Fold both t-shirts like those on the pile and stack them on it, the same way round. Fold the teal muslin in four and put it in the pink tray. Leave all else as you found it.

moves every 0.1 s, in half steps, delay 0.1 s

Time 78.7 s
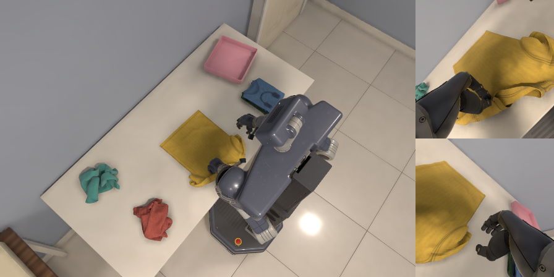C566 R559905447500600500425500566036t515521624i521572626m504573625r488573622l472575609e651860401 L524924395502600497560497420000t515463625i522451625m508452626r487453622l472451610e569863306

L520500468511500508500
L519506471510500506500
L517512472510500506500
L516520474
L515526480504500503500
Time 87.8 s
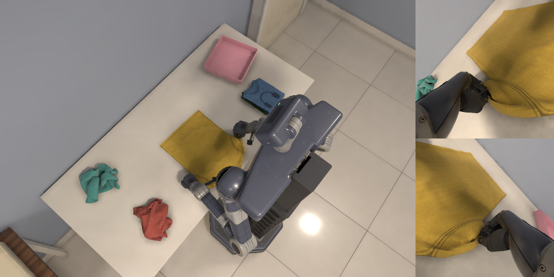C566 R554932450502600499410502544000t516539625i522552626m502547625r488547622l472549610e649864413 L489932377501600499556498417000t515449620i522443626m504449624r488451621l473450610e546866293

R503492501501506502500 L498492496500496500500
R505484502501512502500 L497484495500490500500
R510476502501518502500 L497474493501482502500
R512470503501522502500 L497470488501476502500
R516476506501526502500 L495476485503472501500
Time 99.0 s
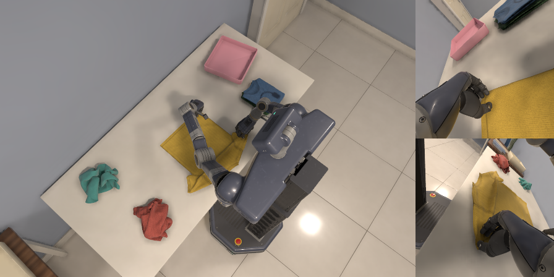C566 R564932452501600501422501437015t515532624i521561625m504562625r488563621l472565609e652873442 L496932486499600499456498410015t515468624i521438625m504438625r488437621l472436610e505872392

R498504496t500505500i500496500m500496500r500496500l500496500 L498502492m500504500r500504500l501506500
R500504496t500505500m500496501r500496500l500496500 L497502490t500496500i500504500m500504501r500505500l500505500
R500504496t500505500i500497501m500496501r500496500l500496500 L497502490t500495500i500505500m500504501r500505500l500506500
R498504496t500505500i500497501m500495500r500496500l500496500 L496502491t500495500i500505500m500504500r500505500l500506500
R498504496t500505500i500496501m500494500r500495500l500496500 Lt500495500i500505500m500505500r500505500l500506500
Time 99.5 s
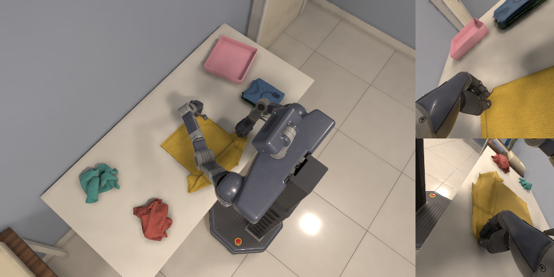C566 R563932451501600501422501437002t515538625i521555625m504555626r488557621l472559609e651873442 L495932485499600498456498410003t515462625i521444626m504445625r488444621l472445610e505873391

Rt500506500i500495500m500494500r500495500l501495500 L499502494t500494500i500506500m500505500r500505500l500505500
Rt500507500i500494499m500494500r500495500l501495500 L499502494t500492499i500507499m500505500r500505500
Rt500507499m500495499r500495500l500495500 Lt500493499i500508498m500506500r500505500
R502506499t501516494i499491497m500495498r500496500l500495500 Lt501483494i499510496m500505498
Rt503531487i498483493m501490495r500497500 Lt503468487i498517493m501508495
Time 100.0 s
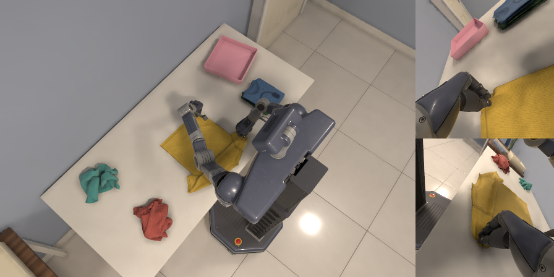C566 R563932451501600501422501437000t515541626i521550626m504550626r488549622l472551609e651874442 L495932485499600499456498410000t515463626i521448626m504450627r488452622l472451610e504874391

Rt505540479i497479489m502488493 Lt505458479i497523489m501511493
Rt505537481m502489494
hold
Ri496481490
R502500499 L500502496
R501492497 L500496496500502500500
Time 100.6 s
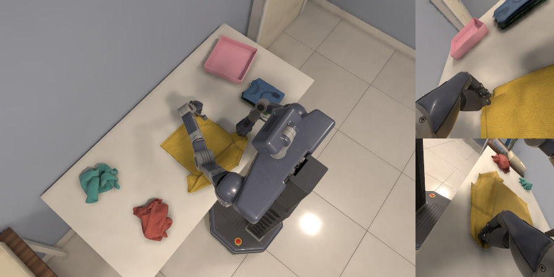C566 R563932451501600501422501437000t513552623i522548625m503546624r488547622l472549609e651874442 L495932485499600498456498410000t515459626i522447627m502450625r488453622l472451610e504874391

R500482496 L500490496502504499500
R497470493499500503500 L498484496504506498500
R493464490497500504500 L496480495504506498500
R490464485497500504500e500494509 L496480495502506499500
R488466484497500504500 L497484495500506500500
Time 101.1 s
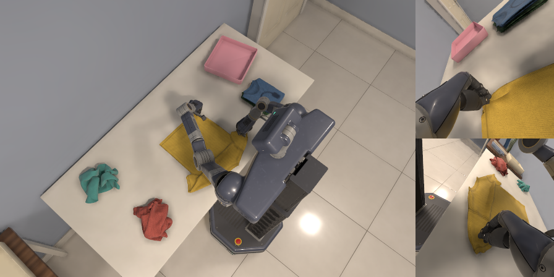C566 R562926450500600500422500437000t513553622i522548625m503546625r488547622l472549609e651873443 L494929485500600500453500412000t513456625i522449626m501449626r488453622l472451610e504874390

R485468483497500504500t502492502i499501500m501505500r500504500l500502500 L497486493500504500500
R484472481497500504500t502491502i499502500l500504500 L494488492500504500500
R488480484497500504500m501504501 L496492491500504500500
R492486488t502505497i498492497m501499500 L497494495
Rt502509495i498490496m500498499
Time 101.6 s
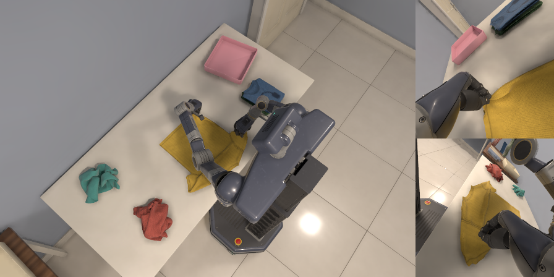C566 R558918446497600497422496437000t514551622i523552626m504548624r488551622l472552609e651873444 L493926483500600500449500414000t513456625i522449626m501449626r488453622l472451610e503873390

Rt501502498i499494498m500501500
R499500498t500494501i500498500m500502501
Ri500499500
Rt499495501m499503502
Rt499496500i500499500
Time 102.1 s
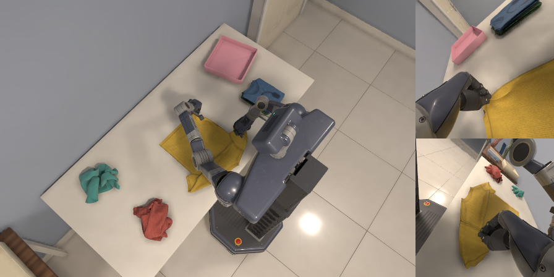C566 R557918446496600497422495437000t514549621i523551626m504547624r488551622l472552609e650873444 L493926483500600500448500414000t513456625i522449626m501449626r488453622l472451610e502873390

R503500501t498495500i501500500m499504502r500501500l500501500
R508506507t498488501i501506501m499510502r500506501l499507501
R512512516t498478502i501516502m498516503r500513500l499513501
R513514518t498473502i502523503m498519503r500517500l500513500
R512514516t500482501i501518501m500513500r500512499l501509500
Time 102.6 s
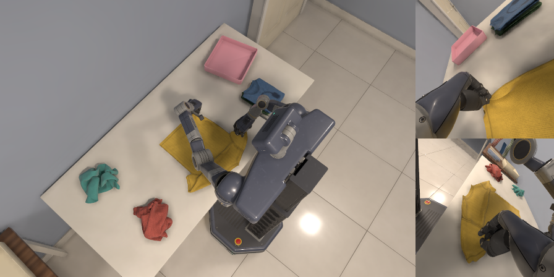C566 R559920448496600497422495437010t512534622i524558628m502559626r488560622l471562610e651873444 L493926483500600500448500414000t513456625i522449626m501449626r488453622l472451610e502873390

R511518517t501492501i499509499m501508500r500507500l501508499
R509520514i498504498m501505500r500503500
R506522508t501501501i498502498m501503500
R504526503i499501499
R502528499t501501500
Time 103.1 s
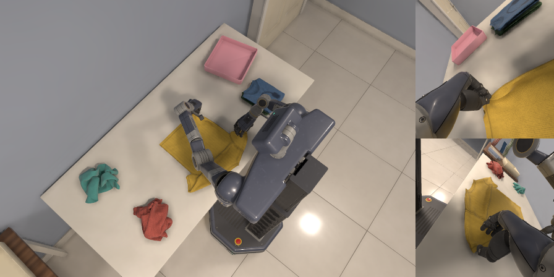C566 R561925452496600497422495437035t513522623i523571627m503571626r487570622l472572609e651873443 L493926483500600500448500414000t513456625i522449626m501449626r488453622l472451610e502873390

R502526499502500499500t501501500i499499499m500500499
R501526497
R501524497501500497500t501501501i499499499m501499499
R499512498i499497500r500496500l500496500
Rt501505500i499495500m501497500r500493500l500494500
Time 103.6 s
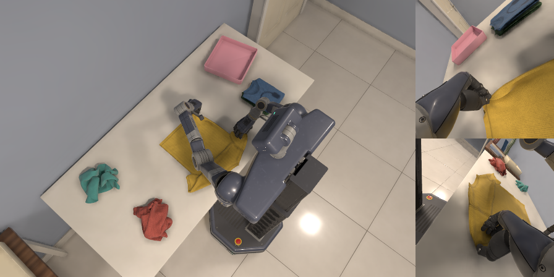C566 R562932452497600497422496437032t514523624i521570625m504570625r487570622l472572609e650875441 L493926483500600500448500414000t513456625i522449626m501449626r488453622l472451610e502873390

Rt501510498i500493498m500496499l500494500
Ri500494498m500496499r500496500l500496500
Rt501504500i500497500m500498500r500497500l500497500
Rt500498501i500500501
Rr500498500l500498500
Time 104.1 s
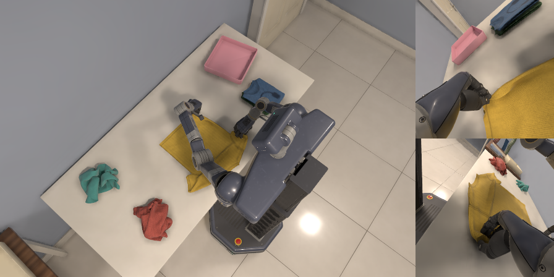C566 R561932452498600498422497437018t515532623i521563625m504566624r487562622l472564609e650875442 L493926483500600500448500414000t513456625i522449626m501449626r488453622l472451610e502873390

Rm500499500r500498500l500498500
Rt500497501r500498500l500498500
Rt500498501i500499500m500499500
Rt501508499i500495499m500496500
R501504497t502520493i500488496m500493498r500499500l500499500
R500504496t504529488i499483494m500490497r500498500l500498500
Rt503523489i499486495m500492497r500497500l500497500
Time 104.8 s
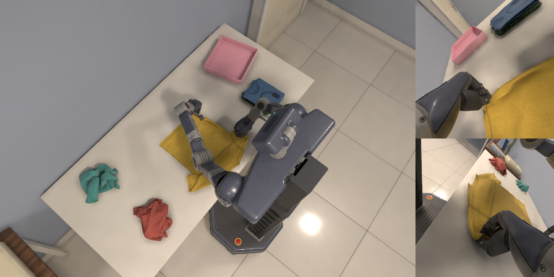C566 R561932452497600497423496437002t516542620i521556623m504560623r487559622l472561609e650875442 L493926483500600500448500414000t513456624i522449626m501449626r488453622l472451610e502873390

R498500496m500494498 Lt507465481
Rt503520490i500485495m501495499r500497500l500497500e498496505
R497502495t503521490i500484494m501494499r500497500l500497500
Rt503521490
R499502494t503522489i498483493m500493498r500497500l501497500
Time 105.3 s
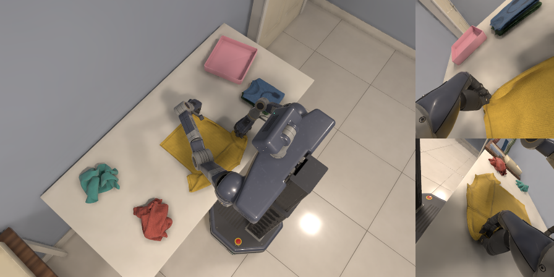C566 R561932452497600497422496437000t516544620i523556624m505555623r487554622l472557609e650875442 L493926483500600500448500414000t513456624i522449626m501449626r488453622l472451610e502872390

Rt503522489
Rt503523489i497482493m500493497r500498500l500498500
Rm500493497r500498500l500498500
R501504497t503523488i495483493m500492497
Rt503524488r500498500l500498500
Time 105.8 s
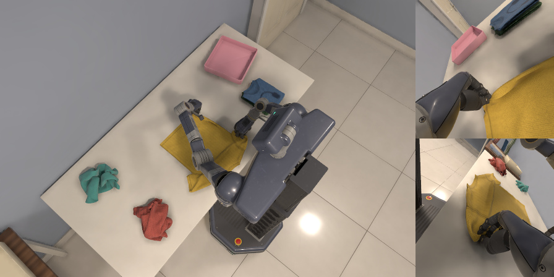C566 R560932451497600497422496437000t516545621i527553624m504555624r487551622l472553609e650875442 L493926483500600500448500414000t513456624i522449626m501449626r488453622l472451610e502872390

Ri493484493m501491496l500498500
Rr500498500
Rt505524487i496482492m501491496
Ri497481491m501490496l500499500
hold
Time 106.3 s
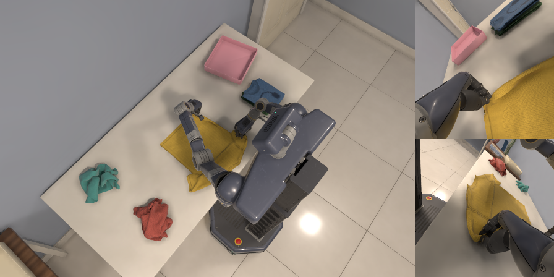C566 R560932451497600497423496437000t513545621i519554625m503555625r487549622l472551609e650875442 L493926483500600500448500414000t513456624i522449626m501449626r488453622l472451610e502872390

Rt506525487i499480491
Rr500499500
R503504496502500499500
R501496497l500499500
R499486498m501490495
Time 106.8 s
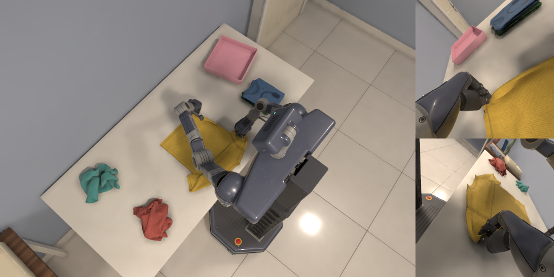C566 R560932451497600498422496437000t515545622i523554625m503554625r487548622l472550609e650875442 L493926483500600500448500414000t513456624i522449626m501449626r488453622l472451610e502872390

R497472493
R495462489t505526486
R491460486499500503500
R488464484
R488472484
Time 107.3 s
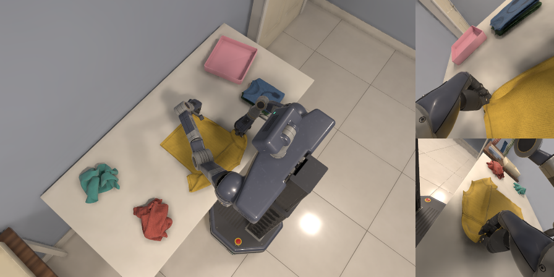C566 R559924449496600497422495437000t514545622i523554626m503554625r487548622l472549609e650874443 L493926483500600500448500414000t513456624i522449626m501449626r488453622l472451610e502873390

R489482487498500501500
R494490492
hold
hold
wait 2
R496490491 L497498495500502500500
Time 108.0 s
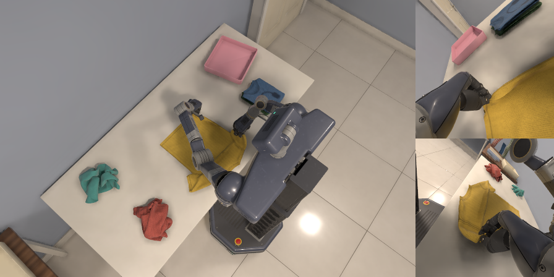C566 R557920447496600496422495437000t515545622i523554626m503554625r487548622l472549609e649875444 L493926483500600500448500414000t513456624i522449626m501449626r488453622l472451610e502873390

R488482484500498500500e493500517 L496496491500504500500
R480474476502496499500 L493492490500506500500
R476470469502496499500 L492492488500506500500
R472472465500496500500 L491492486500506500500
R469476464500496500500 L491494486500508500500
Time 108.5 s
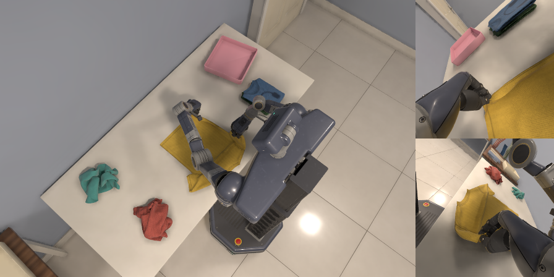C566 R553915443497600497424495435000t515545622i523554626m503554625r487548622l472549609e646875448 L491925482500600500445500416000t513456624i522449626m501449626r488453622l472451610e501872390

R467478460500496500500 L489494487500508500500
R467482460502496499500 L489494487500506500500
R467486460 L491496486500506500500
R467488458500498500500 L491498486500506500500
R467494458502496499500 L489498486500506500500
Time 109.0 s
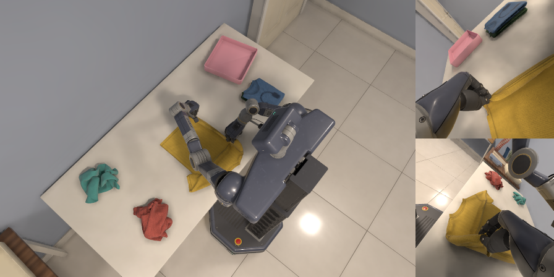C566 R544910433498600497426496433000t514545622i523554626m503554625r487548622l472549609e636880454 L489924479500600500440499420000t513455624i522449626m501449626r488453622l472451610e500872390

R465502459e447528501 L489500486500506500500
R466508461502498499500e448538479 L490502485500506500500
R467512460502498499500i497480491e449542463 L490502485502506499500
R466516463502498499500e450544447 L491504486502506499500
R466520463502496499500r500499500e449550418 L491506486500508500500
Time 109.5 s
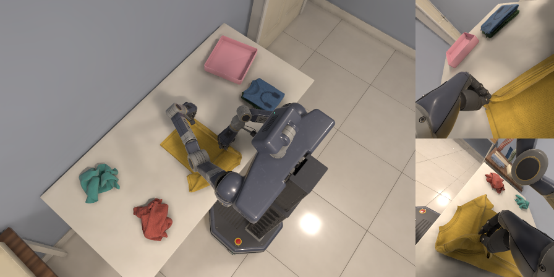C566 R534911423499600498428498431000t514545622i522554626m503554625r487548622l472549609e622889451 L485924476500600500435500424000t513455624i522449626m501449626r488453622l472451610e498872389

R469522464504496498500i499479490e447550395 L491506486500508500500
R470524466t506526486e450538391 L491506486500506500500
R472528465504498498500e457524403 L492508488500504500500
R474532468505496497500m502489495e462514416 L492508488500506500500
R477536471505496497500i498479491 L493508490500506500500
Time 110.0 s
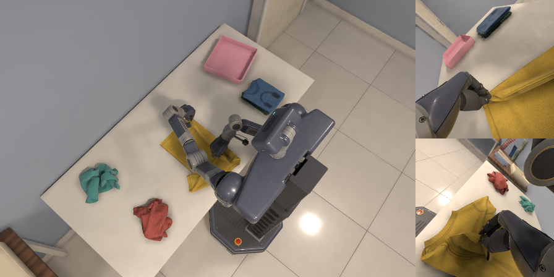C566 R525918414501600500430501429000t514545622i522554626m503554625r487547622l472549609e608900426 L483926473500600500431500428000t512455624i522449626m501449626r488453622l472451610e496871388

R478536473503496496500 L494508492500504500500
R483528479504496498500 L495506494501504502500
R490518485e490500485 L497504495
R497510493i499479490e497500499
Re497498499
